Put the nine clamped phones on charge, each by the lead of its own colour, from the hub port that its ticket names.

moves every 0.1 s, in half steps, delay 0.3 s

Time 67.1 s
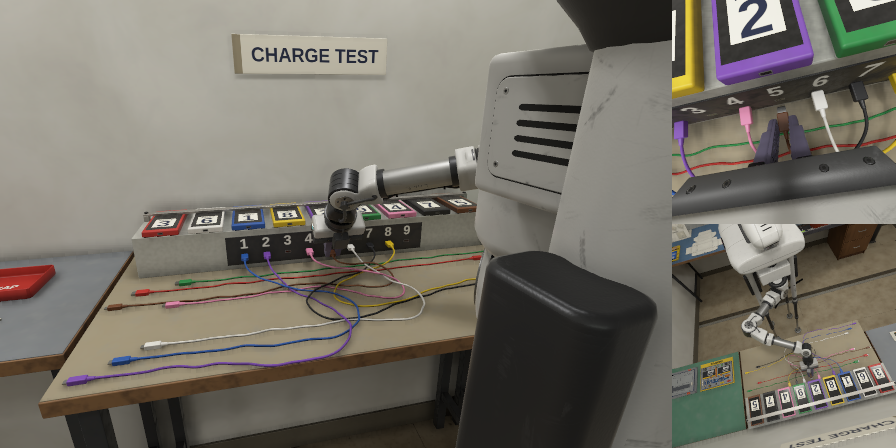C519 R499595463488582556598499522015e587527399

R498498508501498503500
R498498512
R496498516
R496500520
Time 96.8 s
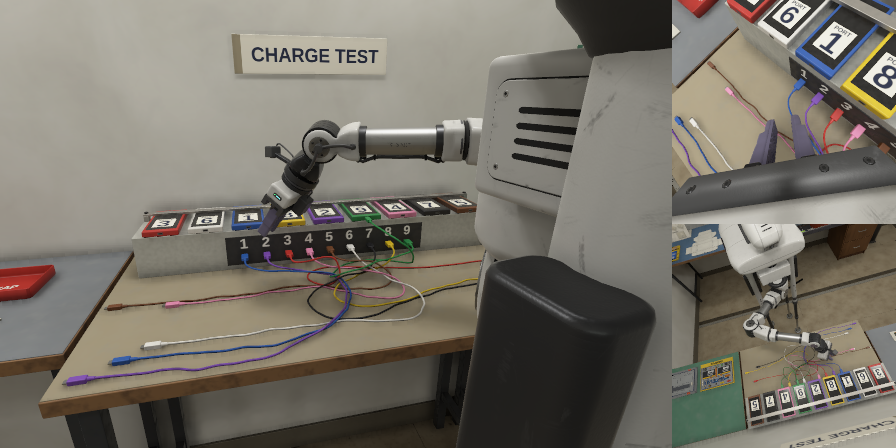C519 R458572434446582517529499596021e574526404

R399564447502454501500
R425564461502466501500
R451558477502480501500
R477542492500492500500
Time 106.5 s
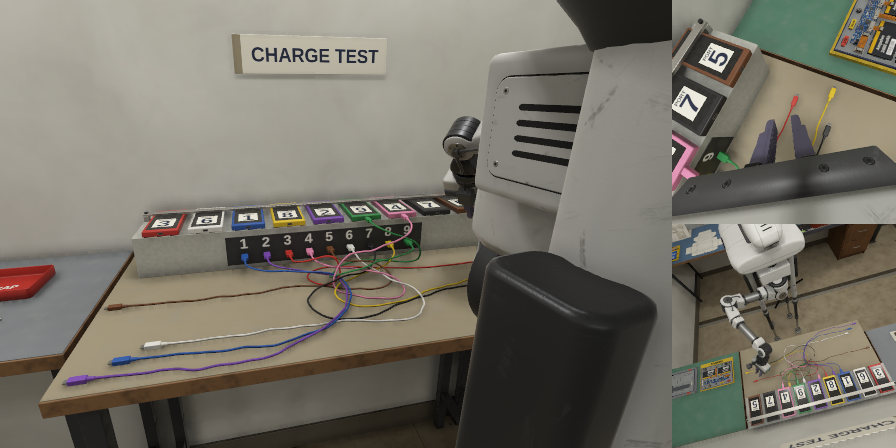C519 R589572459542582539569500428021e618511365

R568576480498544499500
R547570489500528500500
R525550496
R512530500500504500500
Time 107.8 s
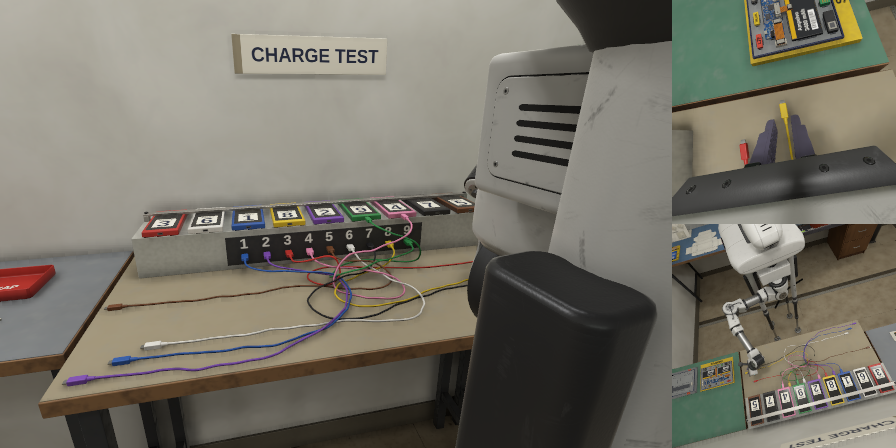C519 R611594453556582514525499403021e620522368

R519532506
R511524504
R504514500
hold
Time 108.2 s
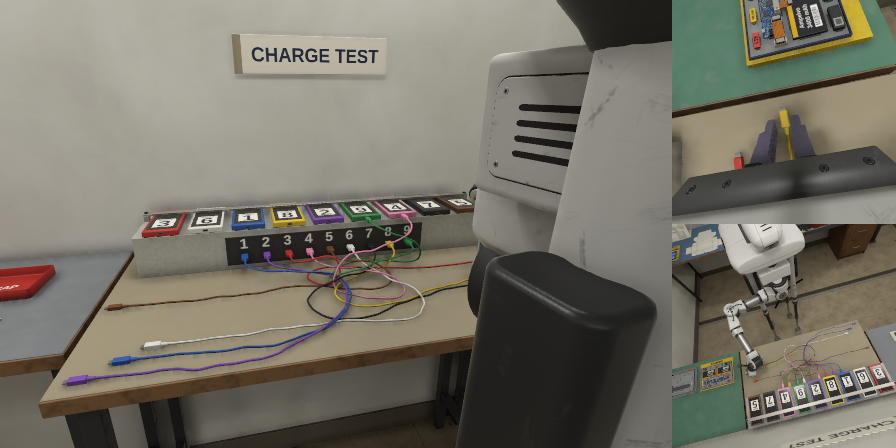C519 R616601454556581514524499403021e620526369

R500500500
R500500500500500500479
hold
hold
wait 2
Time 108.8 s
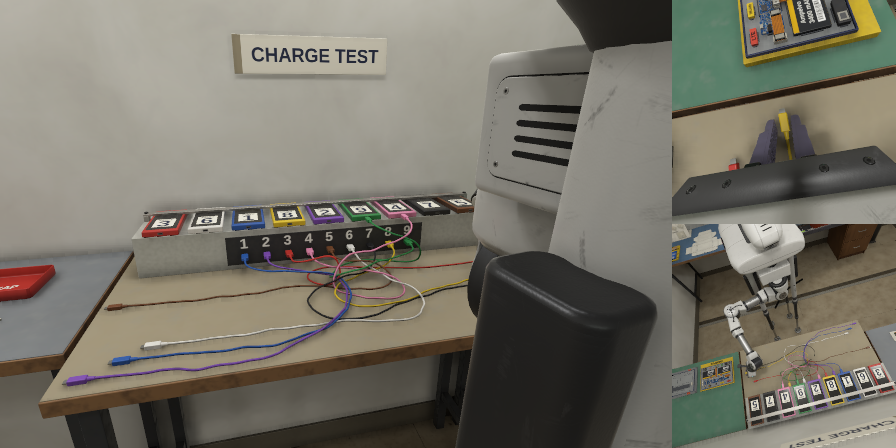C519 R617603454556581514525499403021e620527369

hold
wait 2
R499486502
R495468502500496500500
R476444503500484500500
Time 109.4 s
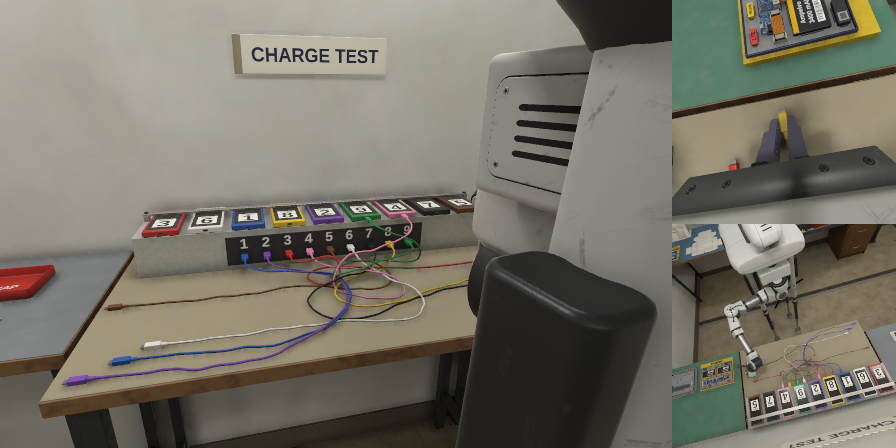C519 R617603454556581514525499403011e620527369

R452430503500470500500
R425422507500458500500
R402426508498448499500
R381440505498446499500
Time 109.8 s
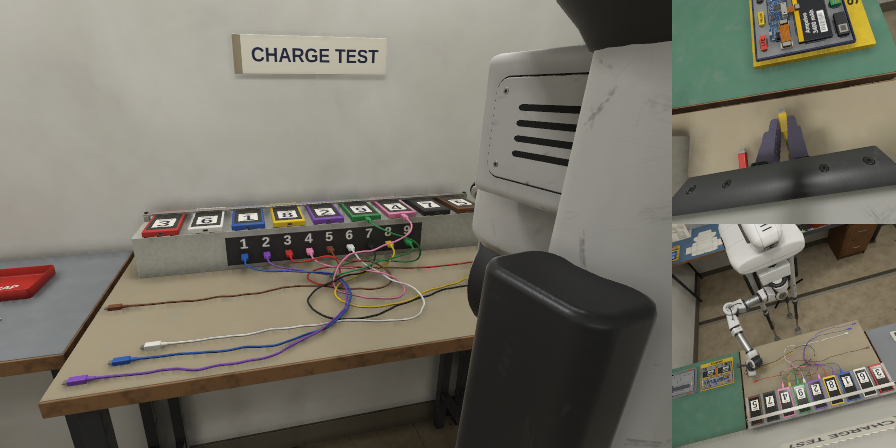C519 R612593455555581520535500406011e620521367

R370456499500450500500
R363472495499454502500
R362482493499458502500
R361488492500460500500
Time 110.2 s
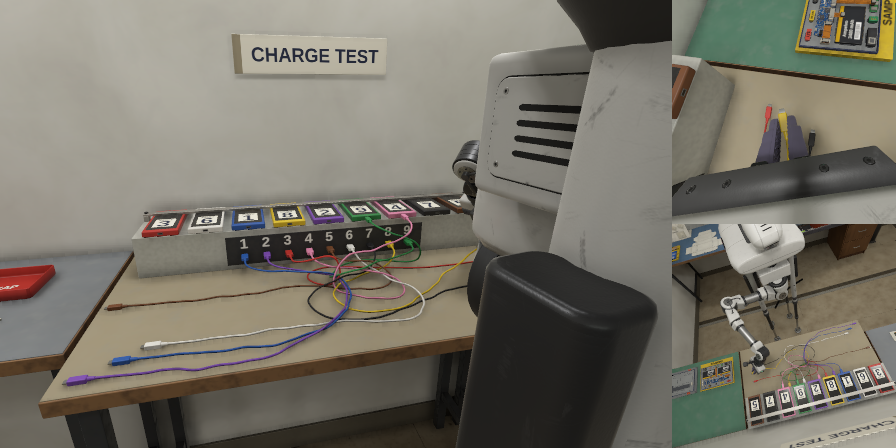C519 R590580456545581537565499424011e618513366

R361488492500462500500e471510544
R361488492500462500500e472530551
R362488490499462502500e464524553
R362488490499460502500
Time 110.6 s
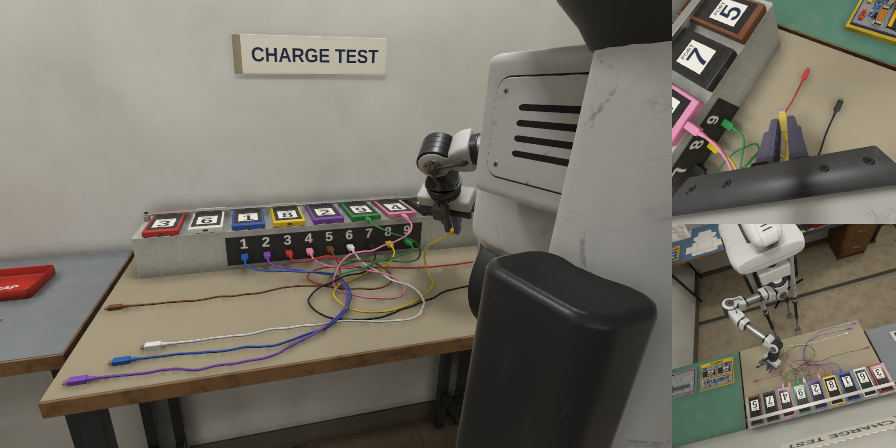C519 R562577455532581549584499446011e613512373

R362488490500460500500
R362488490500462500500
R361488492500462500500
R361488492499462502500
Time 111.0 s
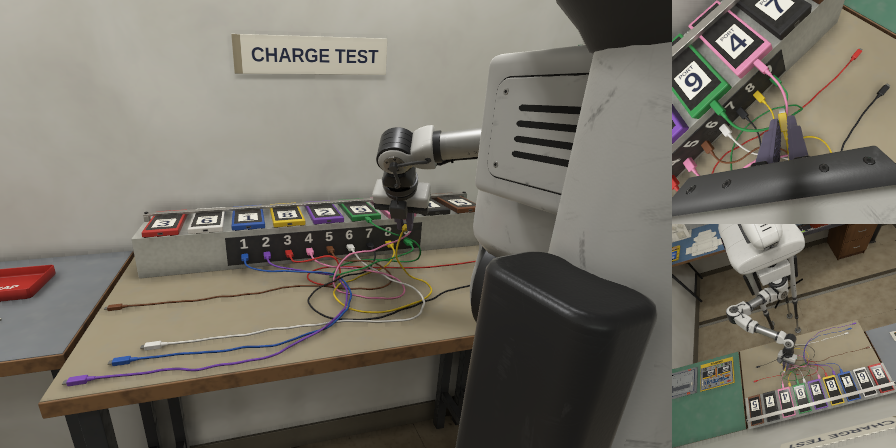C519 R534574453518582555596499471011e604515384

R363490491499462502500
R371494493500464500500
R379498495502466501500
R395508499502472501500
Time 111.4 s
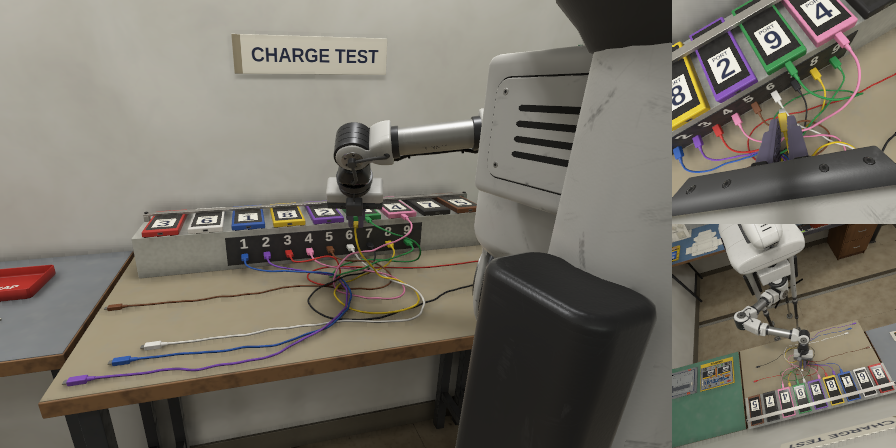C519 R506572451503582557600499497011e590515394

R411518504499478502500
R430526512500484500500
R446526518500488500500
R467518523
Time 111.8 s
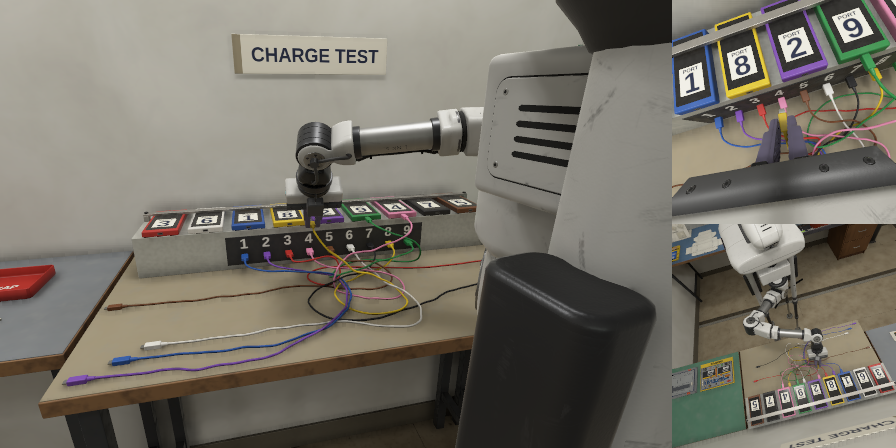C519 R484573451491582557599499517011e577517402

R482508524
R492500523
R495498518
R499500511
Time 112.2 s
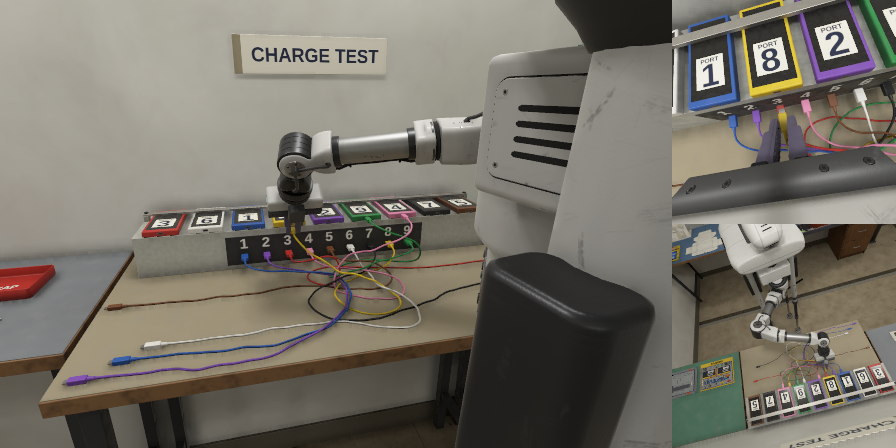C519 R476577456488582556598499522011e570521405

R500500504
hold
hold
R500498504501498503500
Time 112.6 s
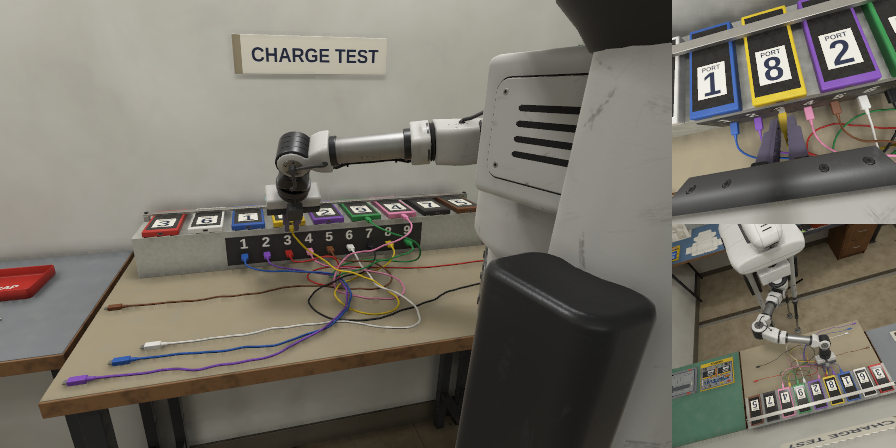C519 R475577458488582556598499522011e569521405

R497498510
R497498514
R494500515
R495500518
R496500520
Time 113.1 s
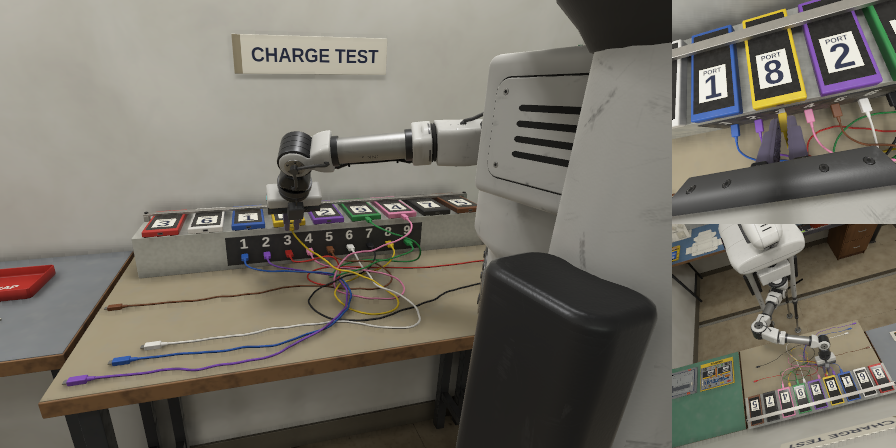C519 R475577460487582556597500523011e569522405

R496500520
R496500520
R497500510
R500500504
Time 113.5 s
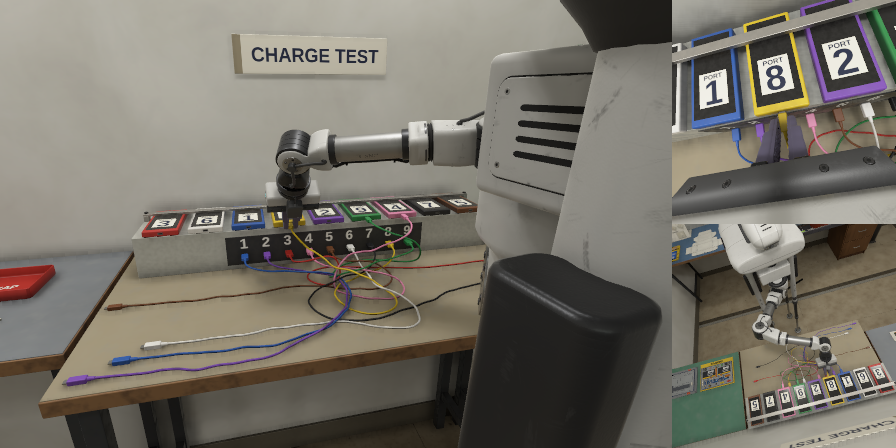C519 R474577462487582555597500523011e568522406

hold
hold
R499500502500500500510
R500498500
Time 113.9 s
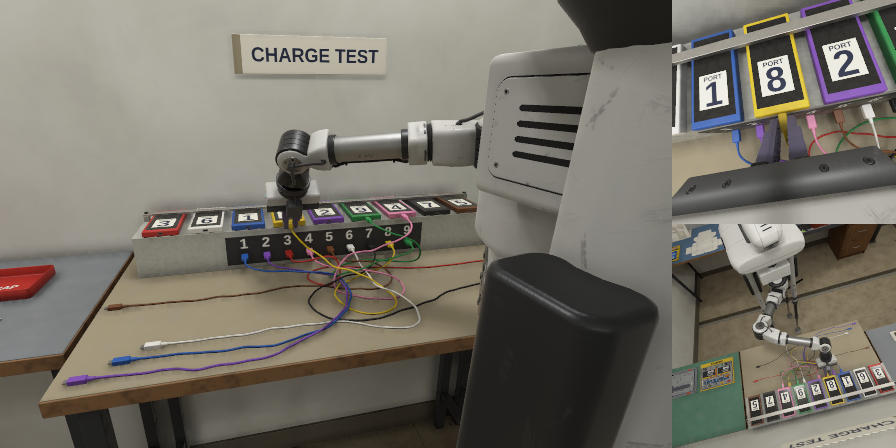C519 R474577462487582556597500523011e568522406

hold
hold
R502490492
R501478482500498500500
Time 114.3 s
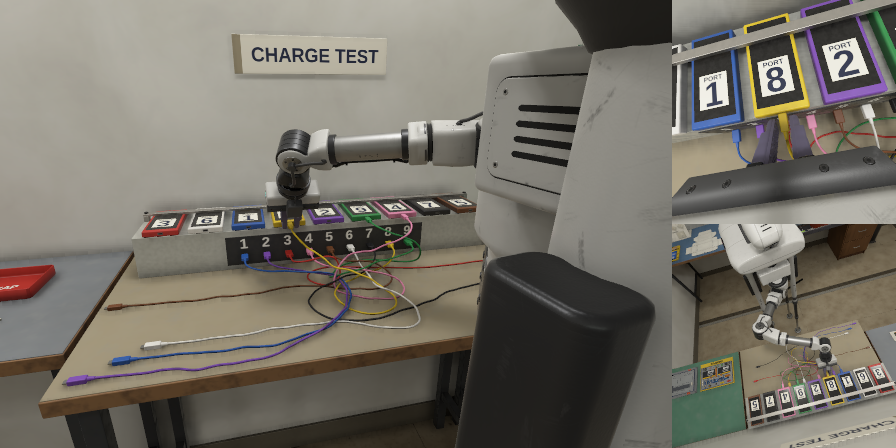C519 R474577462487582555597500523021e568522406

R492468457500488500500
R478468433500474500500
R460478412500460500500
R443494400500450500500e509494496
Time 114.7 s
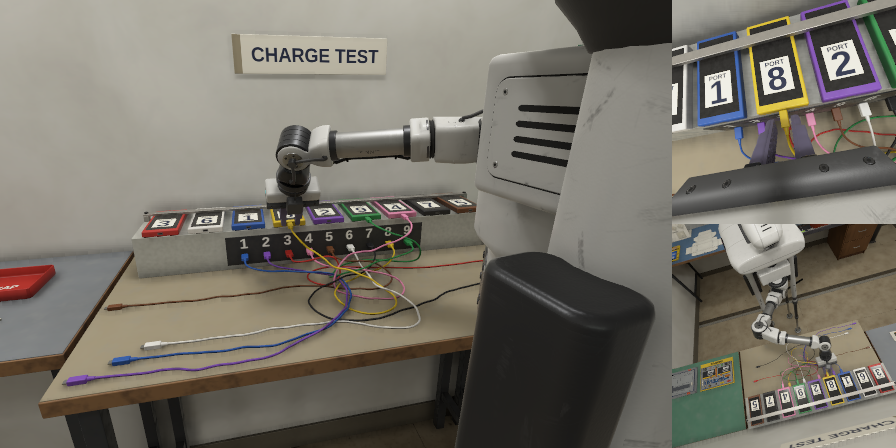C519 R474573458485582555597500526021e569520405

R435508394500444500500
R435514394500442500500
R435518394500442500500
R433520394500442500500
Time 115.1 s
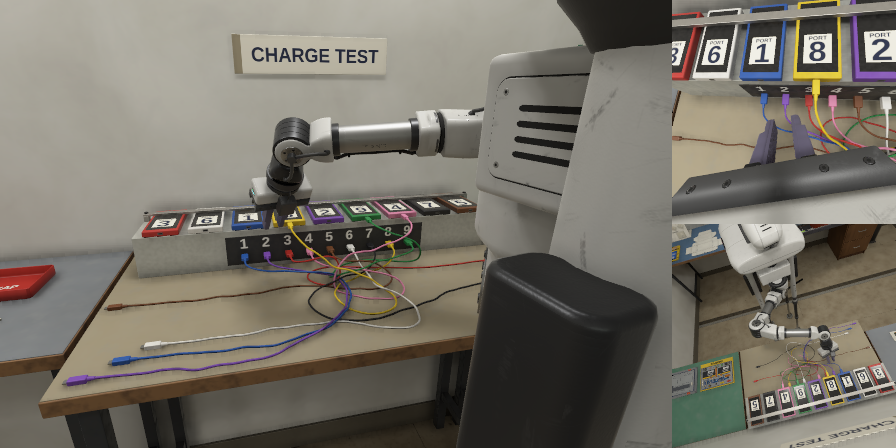C519 R463571439468582548583500555021e571518404

R433522394500442500500
R434524393500442500500
R435526394500442500500
R435528394500442500500
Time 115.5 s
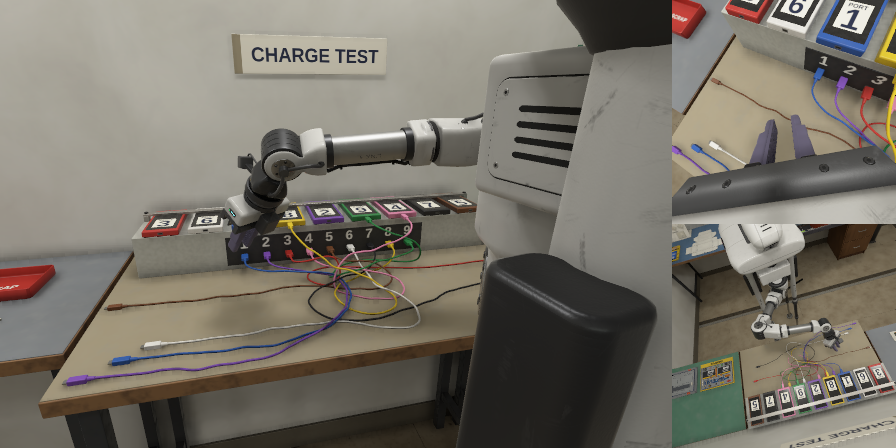C519 R450575418452582532555499584021e567523406

R434532395498442499500
R434534395498442499500
R435536398499444502500
R440538405499450502500
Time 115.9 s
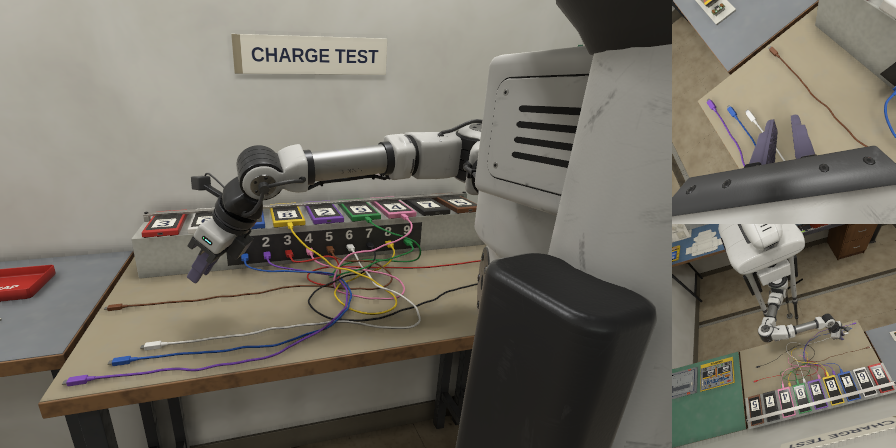C519 R436580396444582510517499599021e557528409

R453544433500464500500
R468546459500478500500
R482538483
R491524495
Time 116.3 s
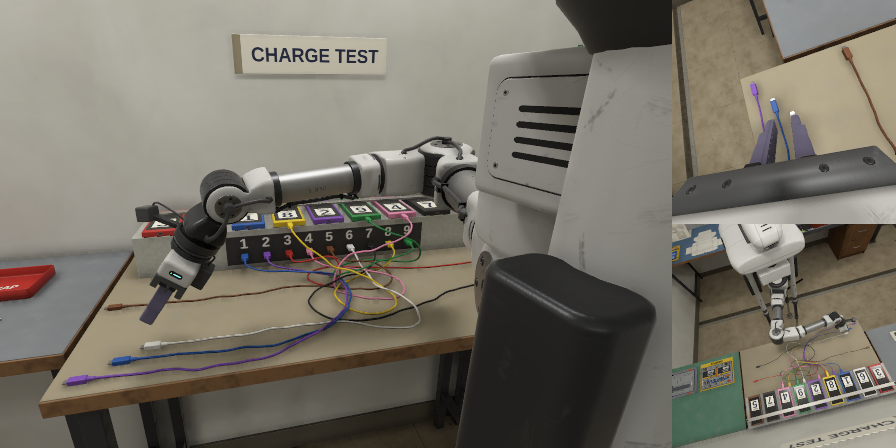C519 R424588378443582490482500598021e543535410

R497510501
hold
hold
hold
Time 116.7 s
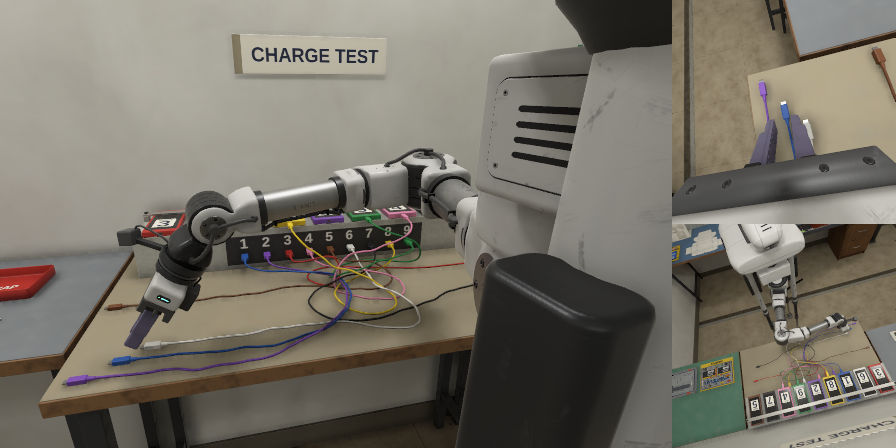C519 R421594376444582488478500598021e540538410

R494510499
R485520498500498500500
R477532496
R476536498500498500500
R481532497
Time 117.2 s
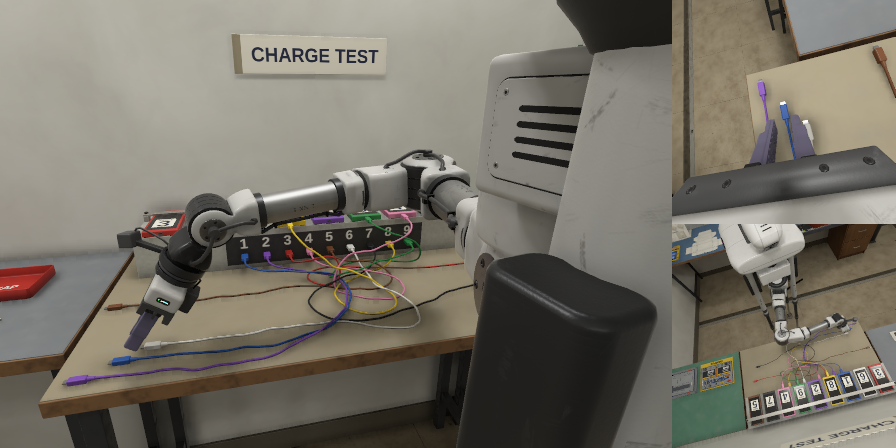C519 R420596376444582488478500598021e538540410

R489524499
R494512499
hold
R500502500500500500479
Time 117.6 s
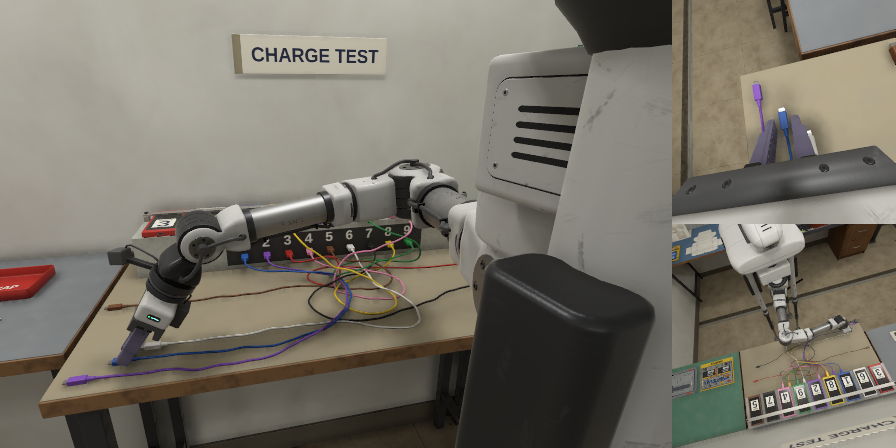C519 R416602375444582487477500597021e534543410

hold
hold
hold
hold
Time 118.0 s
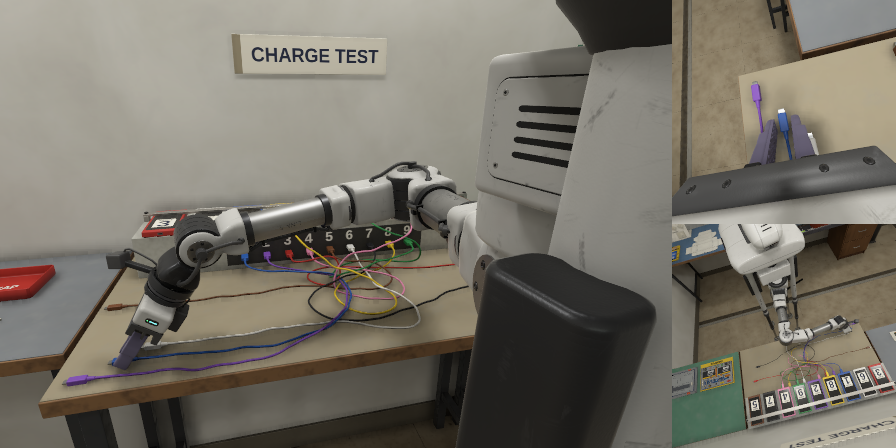C519 R416603375444582487477500597015e534544410

hold
R500486500
R501470503500504500500
R505448516500516500500
R510438535500532500500
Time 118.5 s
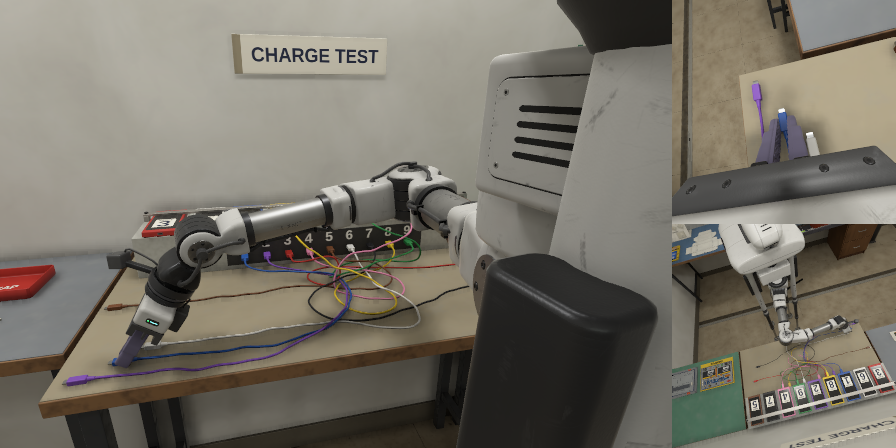C519 R416602375444582487477500597011e534543410

R516438554500546500500
R521446566500554500500
R528456577500558500500
R533466585502560501500
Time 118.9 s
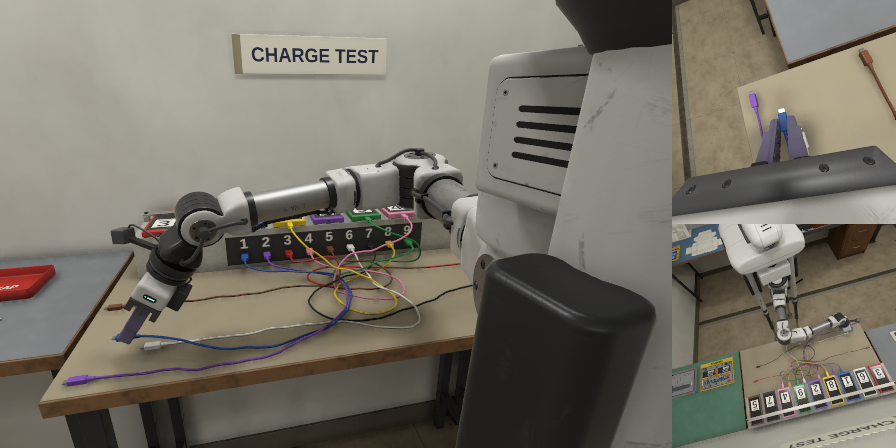C519 R418591381443582498497500600011e537536410

R538474592500560500500
R539478595500560500500e520474497
R542482598500558500500e518474496
R543484599500558500500
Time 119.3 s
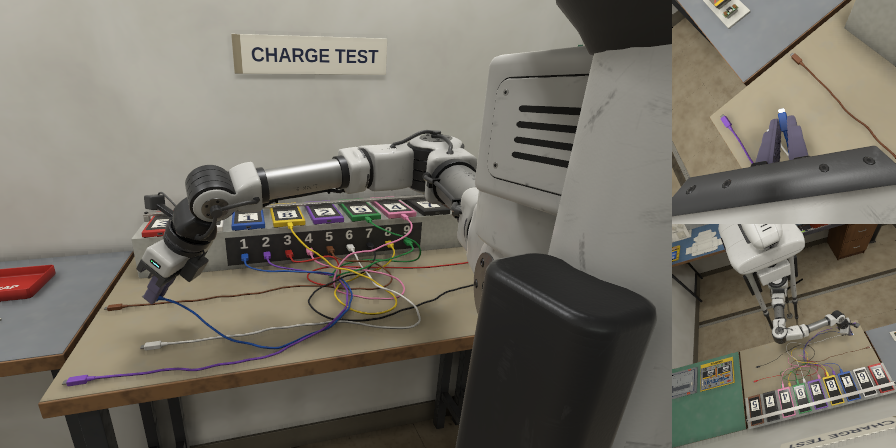C519 R425583398446582522537500593011e542530410

R545486600500560500500
R543486599501560498500
R545486600501558498500
R548484599501556498500
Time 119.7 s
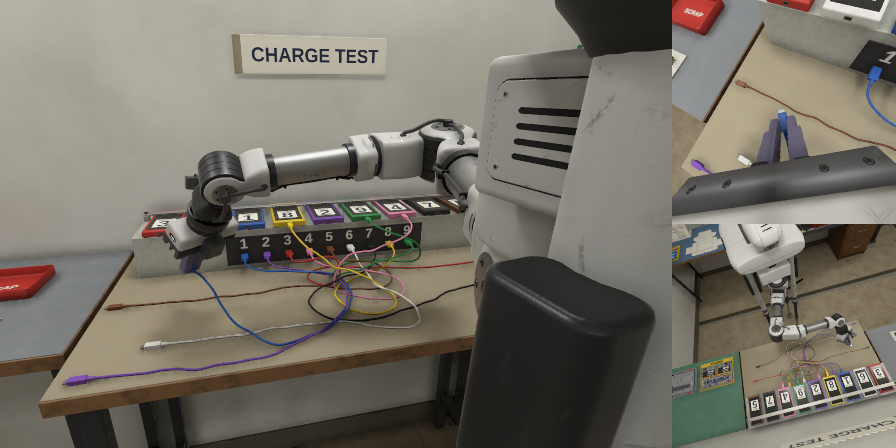C519 R434580418459582541571500570011e546525409

R552488592502552501500
R552492579502542501500
R548498565500530500500
R540500552500518500500
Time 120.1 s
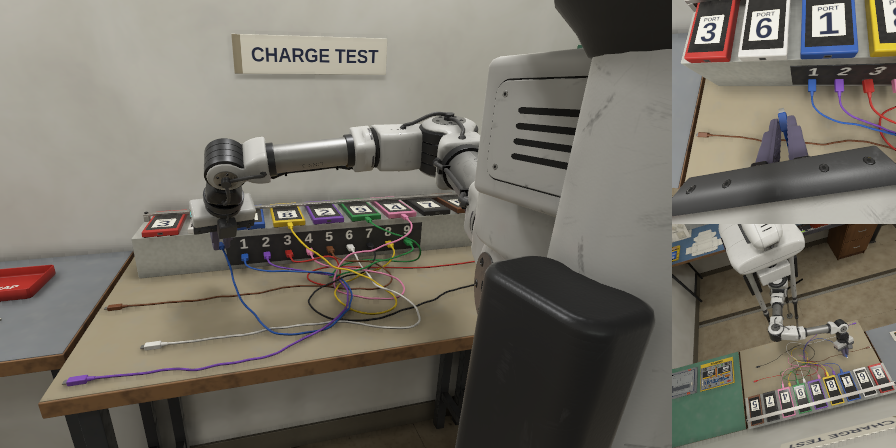C519 R444577437479582553593500537011e546523409

R523502540501508498500
R507502533
R495500525
R495500518
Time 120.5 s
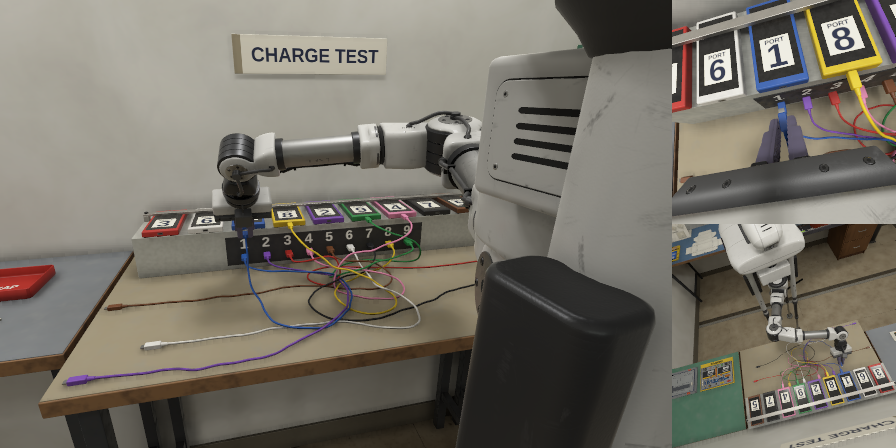C519 R452577449487582556597500523011e549523409

R497500510
hold
hold
hold
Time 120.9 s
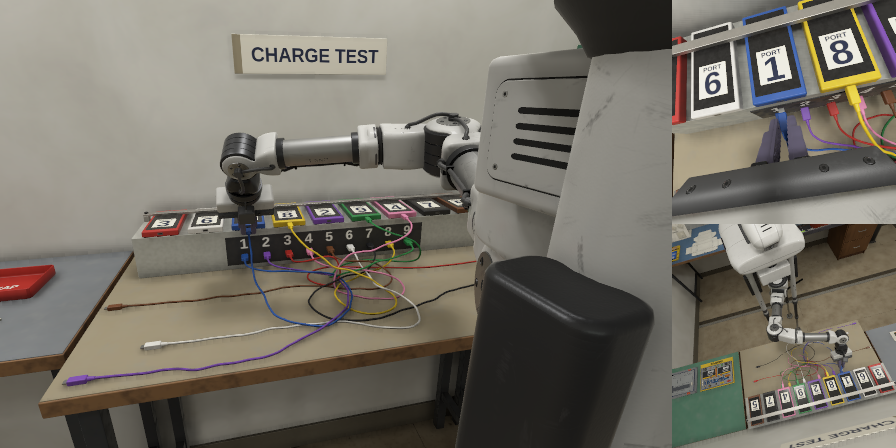C519 R451577453488582556597499523011e548524409

R497500510
R496500520499502502500
R495500525
R496500520
R495500522
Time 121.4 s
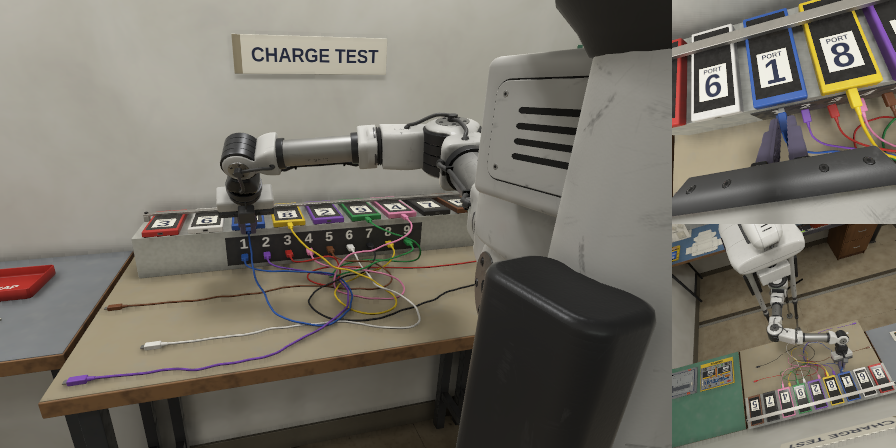C519 R451577455488582556597500522011e547524409

R495500522
R497500514
R500500504
R499500502
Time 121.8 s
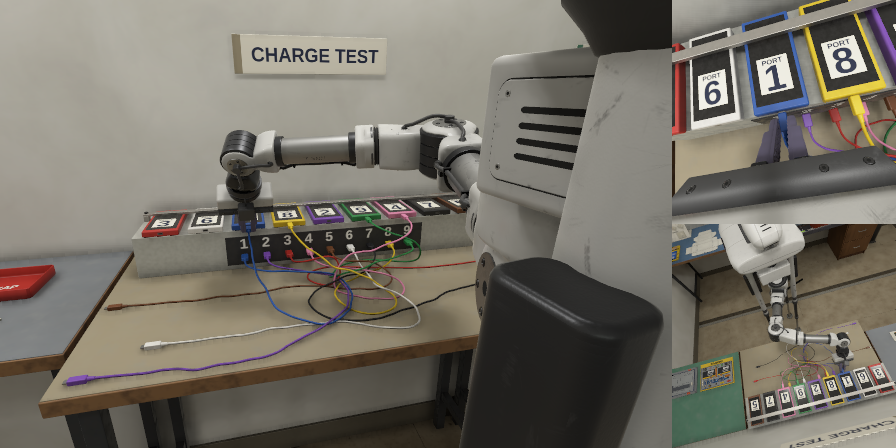C519 R451577456488583555598500522011e546525409

hold
hold
R499500502500500500510
R500500500
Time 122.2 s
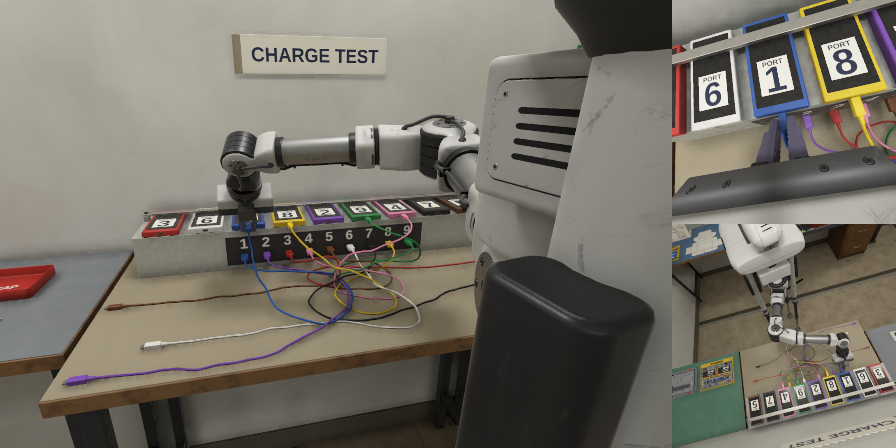C519 R451577456488582556598500522011e546525409

R498500499
R499498497
R500488491
R501478482500498500500
R488468468500486500500
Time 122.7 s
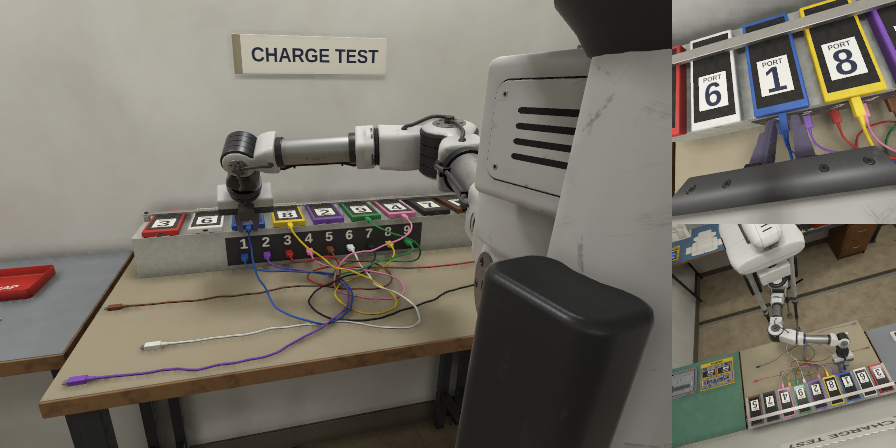C519 R450577456488582556598500522021e546525409

R474466456500472500500
R456476451500456500500
R442490452500448500500
R435500453500442500500
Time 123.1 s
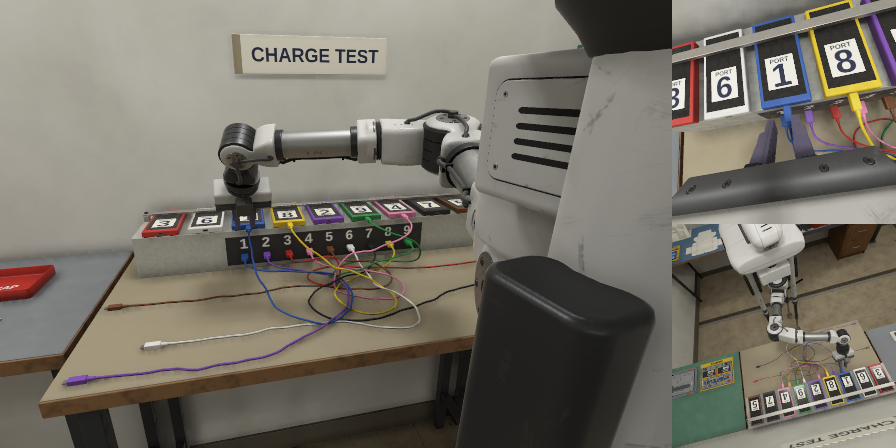C519 R448571451482582554595500531021e547522408

R432500453500442500500
R437500454500442500500
R435500453499442502500
R434502454501442503500
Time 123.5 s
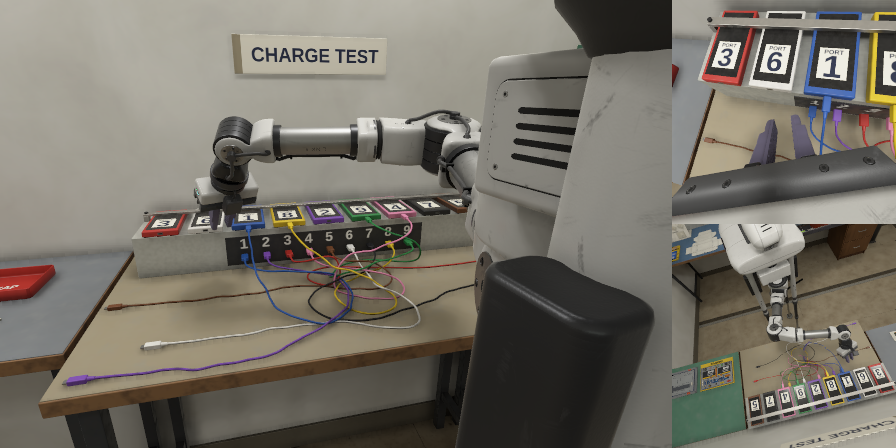C519 R436570441463582544576500564021e546524409

R434504454502442501500
R436514455500442500500
R435522453500442500500
R434536454500442500500
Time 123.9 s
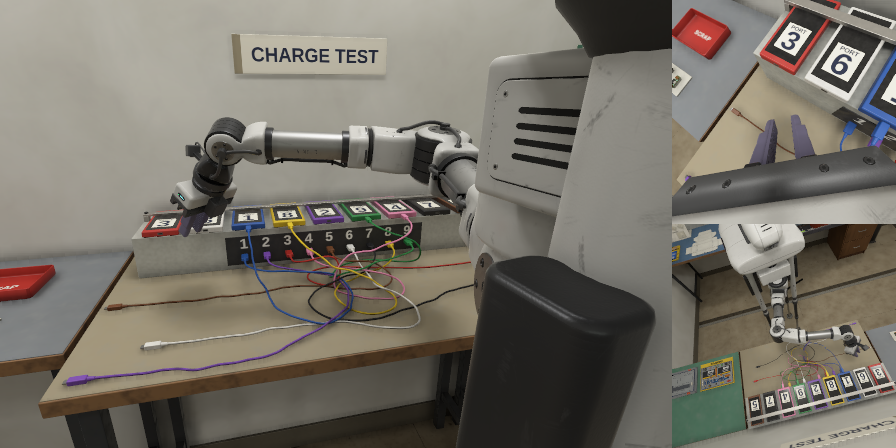C519 R422571432449582526545500589021e542529410

R434546454502442501500
R436560455502444501500
R441568458501448503500
R453568469500462500500
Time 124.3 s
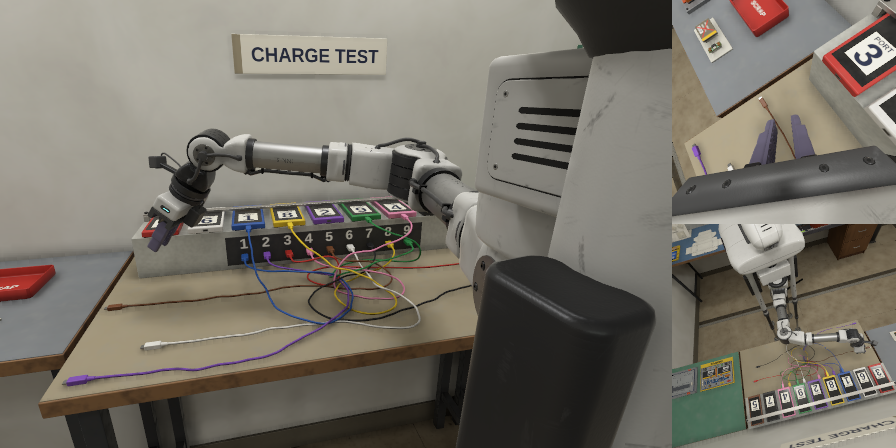C519 R409577423443582503505500600021e531538409

R467560482500478500500
R482542490500490500500
R493526496
R497510501
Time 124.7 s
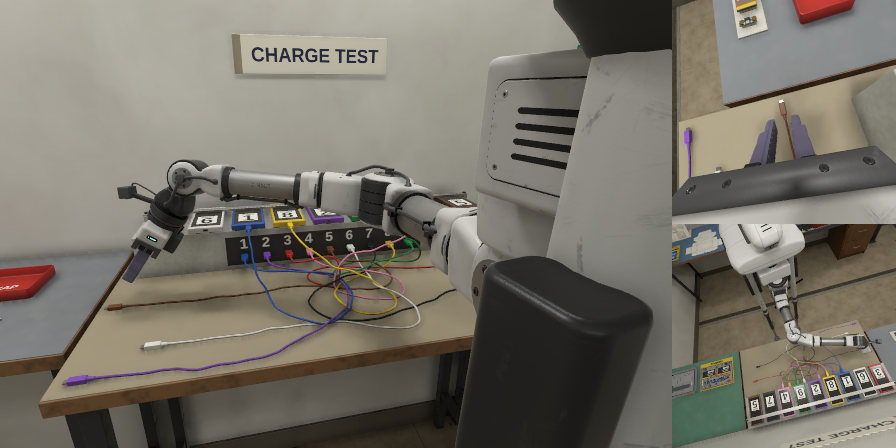C519 R399590416444582487478501598021e520547406

hold
R500500500
hold
hold
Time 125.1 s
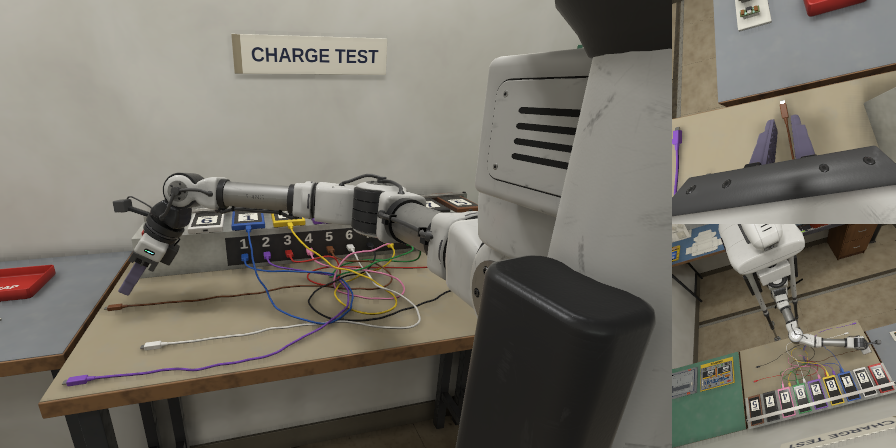C519 R398594416444581486476501597021e518549406

R492510498
R484520496500502500500
R474532493
R473536494
R478534495
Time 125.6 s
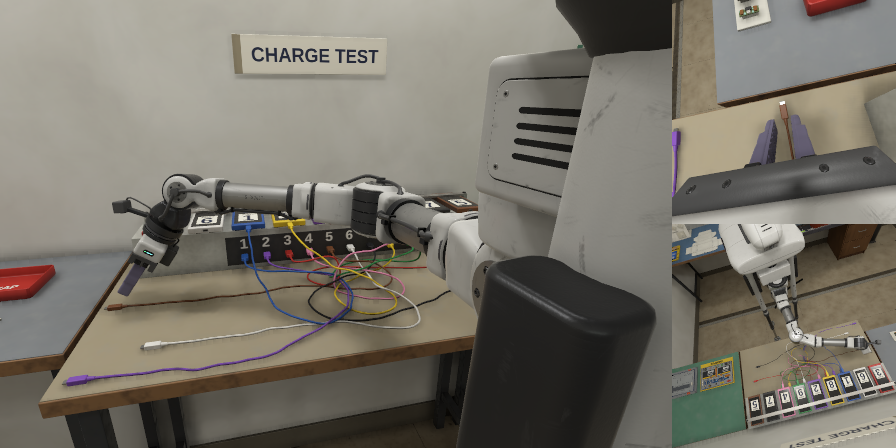C519 R396596415444582486477501597021e517550405

R488526498
R496514500503502499500
hold
R500500500500500500500
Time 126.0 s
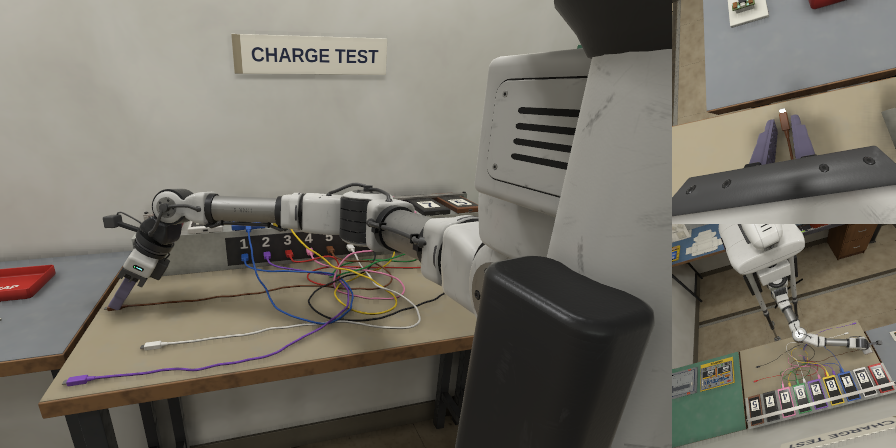C519 R392602414444582486477501597021e513553403

R500500500500500500479
hold
R500500500500500500500
hold
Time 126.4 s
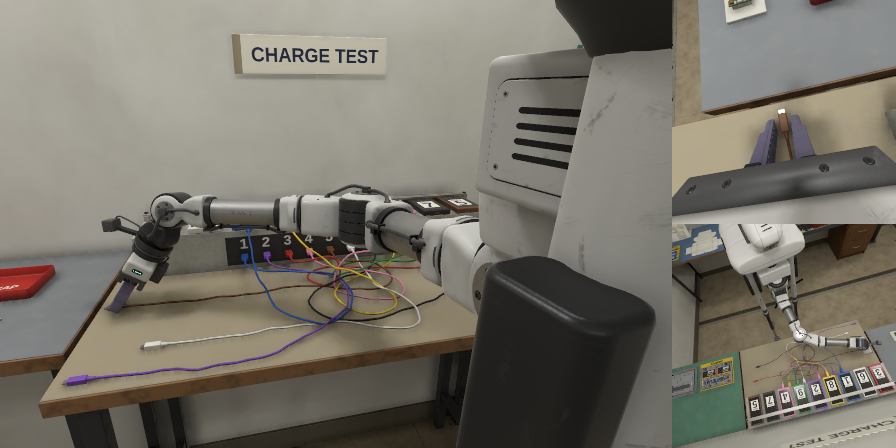C519 R392603414444582487478500598021e513553403

hold
hold
hold
hold
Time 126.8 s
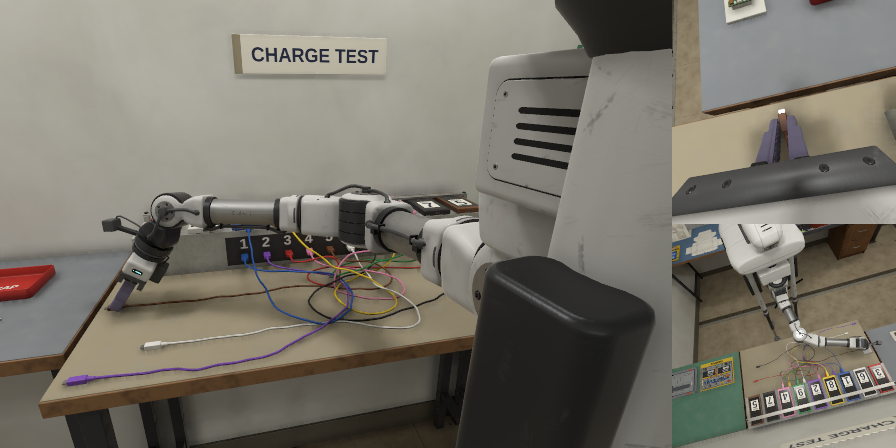C519 R392603414444582487478500598011e513553403

R500484500
R505464503500504500500
R527436513500514500500
R554420523500524500500
R581406535500536500500
R597406540500542500500
R613418544500542500500
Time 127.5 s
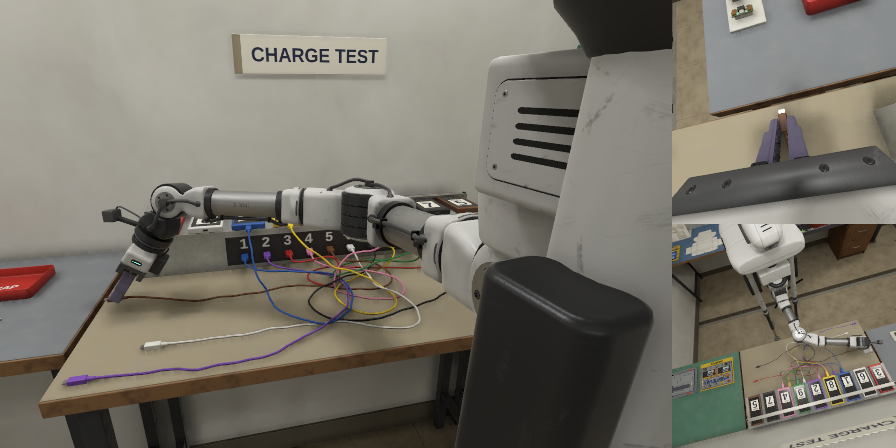C519 R395594416443582491484500599011e519547406

R624436545498540499500
R632458546498536499500
R638474544498532499500
R642488544498530499500
